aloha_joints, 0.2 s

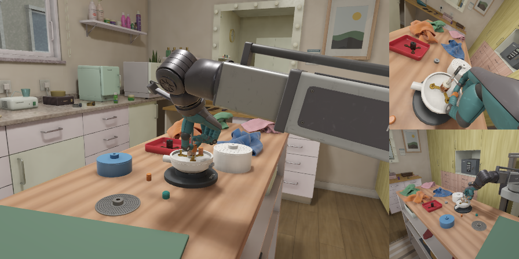R joints 4 100 91 -38 -98 101, 623 -161 86, 16 -5 -99, -31 -95 0, 0, tips 18 35 104, 19 59 104, 7 33 77, -8 29 68, -17 31 61. Torso joints 554. Base. Camera 368 434 284, 39 -90 -22, -92 -40 3
[0.072, 1.740, 0.091, -0.672, -1.717, 1.756, 0.00, 0.018, 0.035, 0.104, 0.019, 0.059, 0.104, 0.007, 0.033, 0.077, -0.008, 0.029, 0.068, -0.017, 0.031, 0.061, 0.554, 0.000, 0.000, 0.000]

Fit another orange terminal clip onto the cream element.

[0.073, 1.738, 0.092, -0.671, -1.715, 1.757, 0.00, 0.018, 0.037, 0.102, 0.020, 0.054, 0.102, 0.007, 0.033, 0.077, -0.008, 0.029, 0.067, -0.016, 0.031, 0.062, 0.554, 0.000, 0.000, 0.000]
